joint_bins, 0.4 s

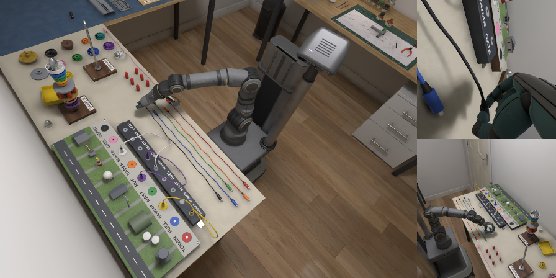R joints 5 -4 -28 103 -11 31 -37, 438 -286 40, 0 -57 -82, 100 -3 3, 2, tips 15 28 90, 15 49 91, 6 38 53. Torso joints 230. Base. Camera 805 411 987, -43 -33 -84, -75 65 13

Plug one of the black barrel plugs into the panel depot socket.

132 147 119 77 192 184 123 0 128 128 128 128 127 128 128 128 129 128 128 128 128
